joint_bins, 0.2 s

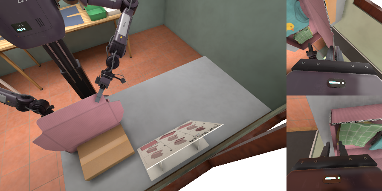R joints 11 44 -63 95 -8 -49 76, 402 -179 68, 42 1 -91, -1 100 0, 28. L joints 28 70 -60 114 -15 2 -2, 482 127 318, 49 -71 -50, 69 -2 72, 9. Torso joints 945. Base. Camera 929 186 885, -51 23 -83, 47 88 -4

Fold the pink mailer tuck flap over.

128 127 128 126 128 129 128 58 128 128 128 128 128 128 128 20 128 128 128 128
